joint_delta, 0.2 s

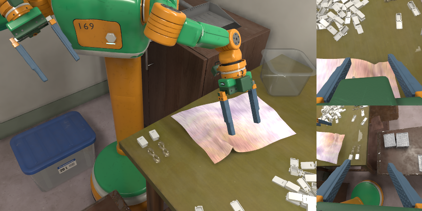R joints 71 50 -29 142 -79 89 52, 291 -50 994, 31 60 -73, 66 -70 -29, 80. L joints 107 1 109 136 -55 -72 -109, 271 428 839, 43 33 -84, 61 -80 0, 80. Torso joints 702. Camera 806 262 1370, -73 -10 -67, -14 99 1

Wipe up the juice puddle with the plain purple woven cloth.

R501500500500500500500500 L503499495500497500502500
